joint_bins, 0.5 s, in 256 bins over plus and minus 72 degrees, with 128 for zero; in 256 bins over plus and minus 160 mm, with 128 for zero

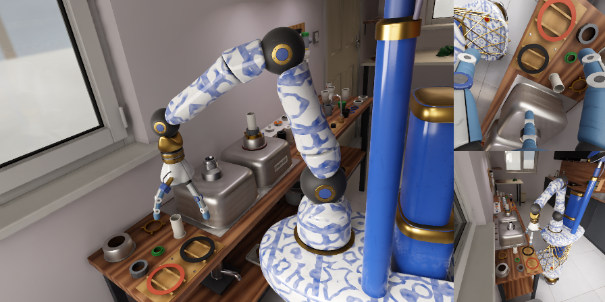R joints -10 8 3 113 1 59 31, 425 88 206, -1 1 -100, 95 -32 -2, 142, tips 0 -82 147, 71 41 147, -71 41 147. Torso joints 469. Base. Camera -7 677 688, 39 -82 -42, -92 -36 -14

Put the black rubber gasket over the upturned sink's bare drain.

127 128 129 128 127 127 129 255 128 128 128 128 128 128 128 128 128 128 128 128 128
